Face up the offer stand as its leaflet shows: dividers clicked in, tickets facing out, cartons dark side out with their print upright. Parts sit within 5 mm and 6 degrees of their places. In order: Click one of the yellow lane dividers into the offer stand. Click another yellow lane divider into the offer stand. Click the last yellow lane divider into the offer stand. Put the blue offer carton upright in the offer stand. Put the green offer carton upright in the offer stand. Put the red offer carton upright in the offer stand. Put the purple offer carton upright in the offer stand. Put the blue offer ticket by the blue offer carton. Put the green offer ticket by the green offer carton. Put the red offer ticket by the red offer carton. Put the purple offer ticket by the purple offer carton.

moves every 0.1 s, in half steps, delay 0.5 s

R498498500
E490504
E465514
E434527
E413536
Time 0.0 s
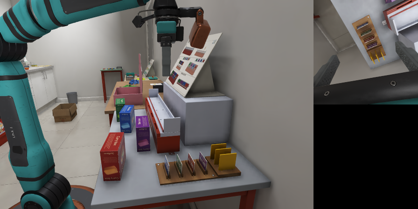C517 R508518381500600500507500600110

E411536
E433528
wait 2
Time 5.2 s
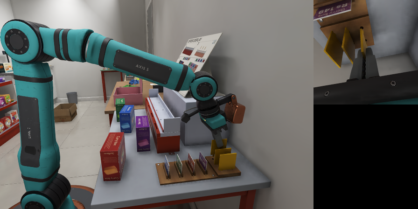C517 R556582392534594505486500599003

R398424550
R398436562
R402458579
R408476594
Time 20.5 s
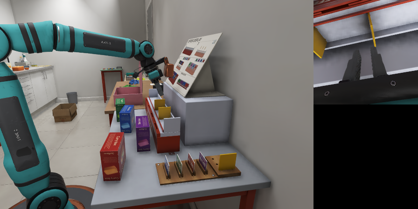C517 R507556471536593505485500599020

R537500366498502500500
R539504368
R544508369
R551518374498500502500
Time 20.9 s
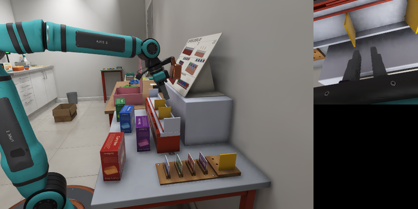C517 R514556445535594506485499599020

R557524377
R564534384
R569538389
R576548396498500502500
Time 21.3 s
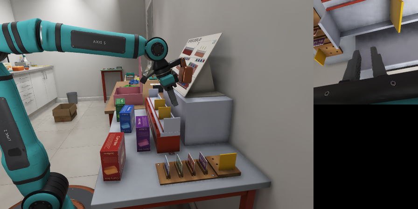C517 R520556424534594506485499599020

R582554403
R582558411
R579556419
R565548433
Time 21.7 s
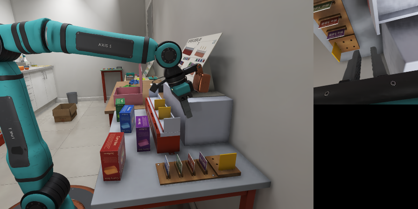C517 R531561402533594506485499599020

R550536451
R529520472
hold
hold
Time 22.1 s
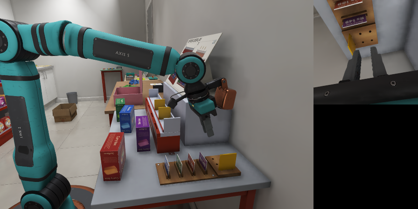C517 R547572383532594506485499599020

hold
R508522501
R516548502
R520560503
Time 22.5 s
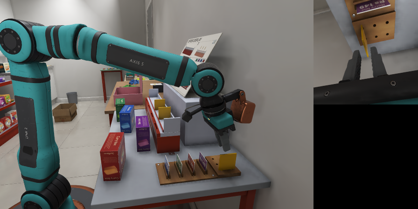C517 R554578376532594505485500599020

R518552503
R512532502
R506518503500500500480
hold
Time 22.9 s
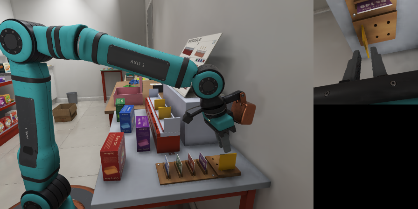C517 R556581376533594505485500599020

hold
R498500500
R498494500
R498468500
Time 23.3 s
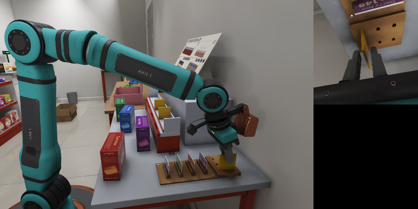C517 R558589376532594505485500599018

R498434502
R489404506
R477394517
R451398533
R428410552
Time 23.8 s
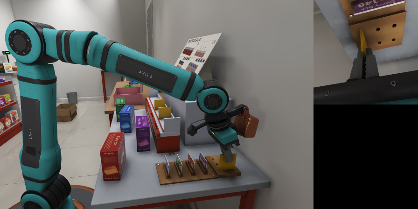C517 R559589376532594505485500599003

R409418565
R400426570
R398430572
R398432572
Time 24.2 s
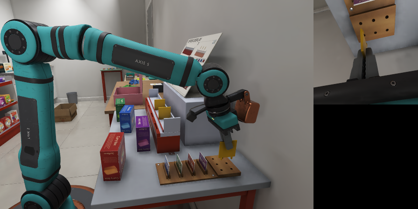C517 R557575377532594505485500599003

R399434578
R404440587
R411450598
R419460607
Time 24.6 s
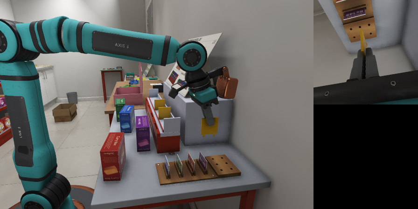C517 R542560388533594505485500599003

R430472619
R441484627
R454496633
R463508638
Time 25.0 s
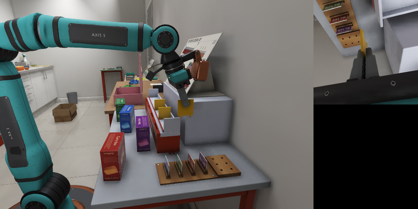C517 R522547404533594504485501599003

R471516639
R477520640
R479522640
R479522640
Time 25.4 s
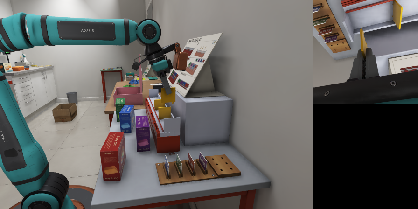C517 R510542426533594504485501599003

R479522642
R479520642
R481522641
R481524641
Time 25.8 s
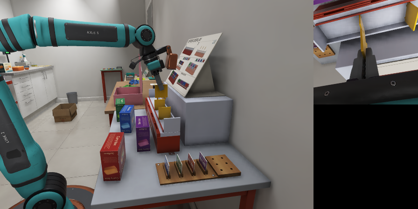C517 R505545451533594504485501599003

R481528639
R484536633
R491552614
R499564591
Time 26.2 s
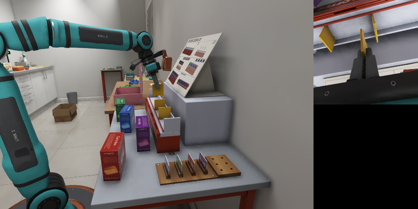C517 R501549477533594504485501599003

R501558559
R501542535
R500518514
R499506506
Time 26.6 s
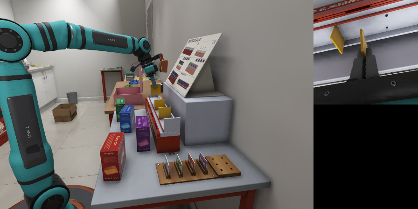C517 R498555501533594504485501599003

hold
hold
hold
hold
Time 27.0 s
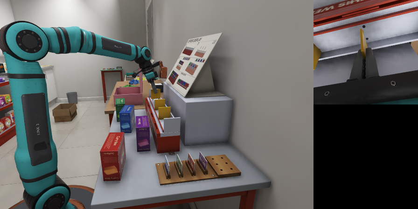C517 R498564512532595505485500599003

hold
R499496496
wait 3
R502502498
R504506499
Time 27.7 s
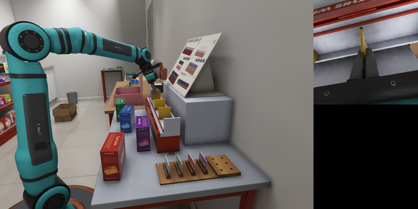C517 R499565512532595505485500599003

R502512498
R498514498
R498518498
R498520498
R498522500
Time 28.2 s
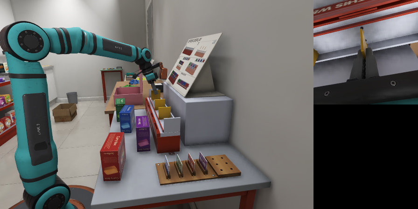C517 R499565512532594505485500599003

R498522500
hold
hold
R500514498
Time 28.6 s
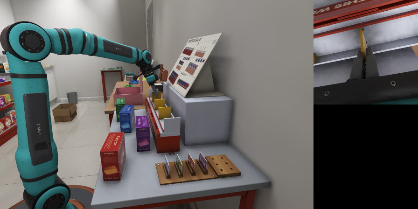C517 R499568512532595505485500599003

hold
hold
R500504498
R500494498
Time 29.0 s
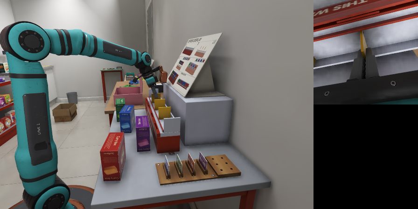C517 R499570512533594505485500599003

R500492498
hold
hold
R498496498500500500500
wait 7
R498496498500500500517
hold
hold
hold
hold
R498476500
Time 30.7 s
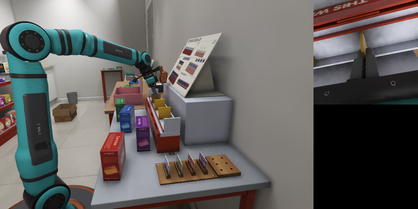C517 R499570512533594505485500599007

R500444500500500502504
R493424491502496502500
R486430476504486503509
R469458453506468503500
R454490431509452504511
R439514411514438503500
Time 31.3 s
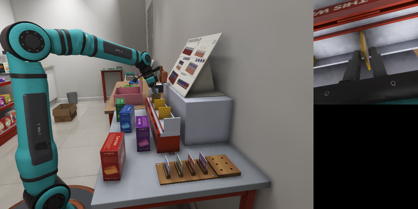C517 R499569512533594505485500599020

R432524399518432502510
R429526395521428496500
R430526395523430493510
R431524399523432487500
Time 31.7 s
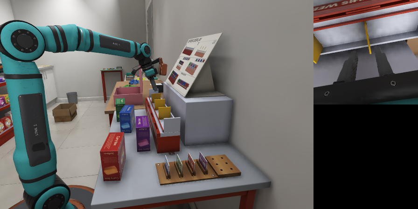C517 R497558509531595509477498597033

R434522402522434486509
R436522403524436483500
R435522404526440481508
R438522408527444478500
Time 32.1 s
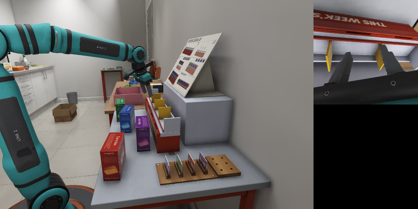C517 R486562491522593530439489579054

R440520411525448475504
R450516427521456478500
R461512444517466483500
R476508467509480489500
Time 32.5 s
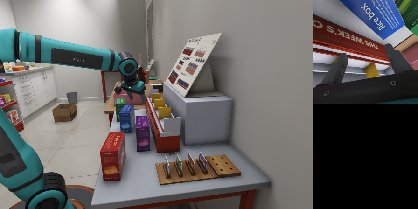C517 R473566473512585551412486545073

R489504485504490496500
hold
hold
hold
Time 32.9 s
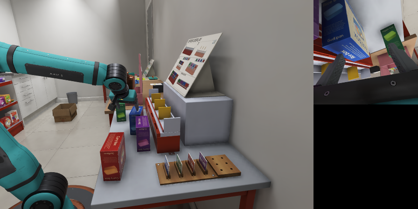C517 R462570456504573568400497509085

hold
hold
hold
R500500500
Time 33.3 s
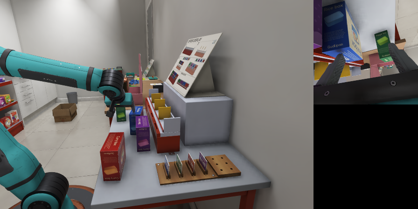C517 R460571453502570571400500502085

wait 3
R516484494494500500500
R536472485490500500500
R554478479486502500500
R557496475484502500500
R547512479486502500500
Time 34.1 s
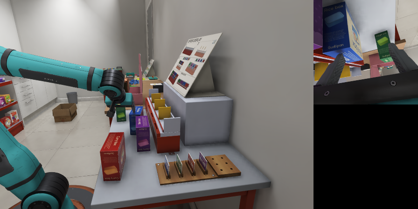C517 R460571453502571571400500502085

R534518485490500500500
R516514491494500500500
R506506496
hold
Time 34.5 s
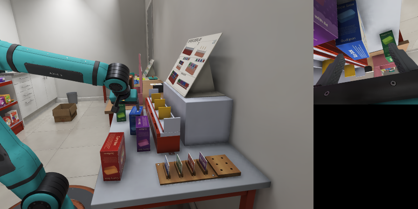C517 R468568449502576565400500503085

hold
R499520518
R499540534
R499552542
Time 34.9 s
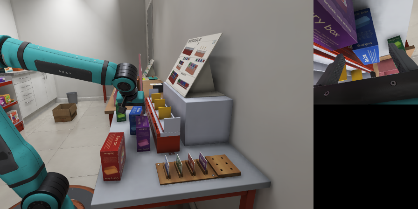C517 R473571447502579562400500503085

R499546538
R499532526
R499518516
hold
R498500502
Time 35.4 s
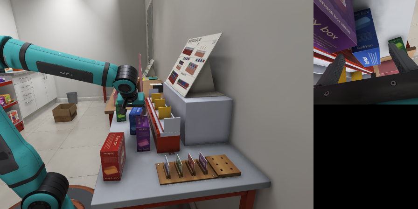C517 R473575450502579561400500503085

hold
R498498500500500498461
hold
hold
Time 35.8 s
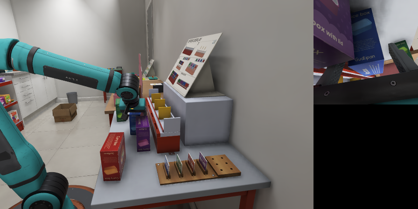C517 R473582456502579561400500503085

hold
hold
hold
hold
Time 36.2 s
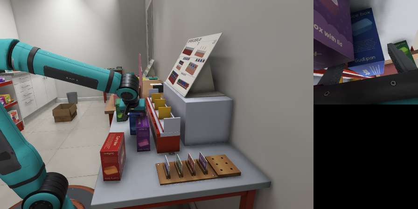C517 R473582456502579561400500503070

R498498500500500500490
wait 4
R496474508490500500500
R495454518480500499500
R495444530464498495500
R493450536454496493500
R495456542448496493500
R495460544446496495500
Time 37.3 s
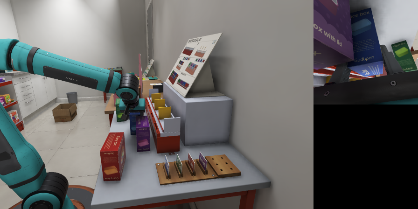C517 R473582456502579561400500503053

R494466546442496495500
R494470550438494494500
R493476552436494495500
R492484554434494496500
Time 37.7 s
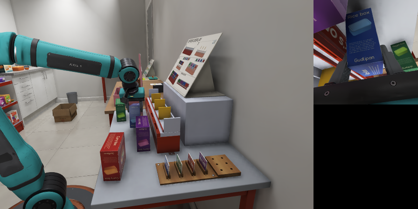C517 R472572462504593536400504501053

R492494554434496497500
R493504556432496498500
R492514554432496499500
R493520554432496500500
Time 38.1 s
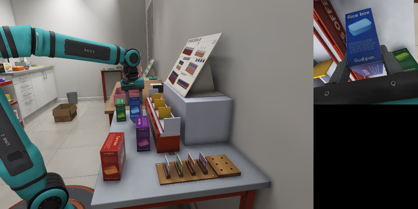C517 R472567470507600503400507496053

R493526550432496501500
R493530545436496500500
R494536533449498502500
R495536520469500502500
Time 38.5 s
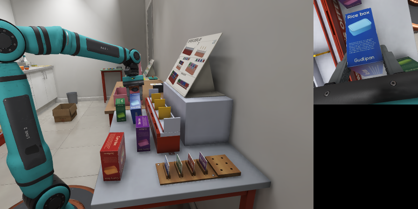C517 R471567480510592462401507490053

R497528506486500500500
R498516500
R498506498
R498502498500500502523
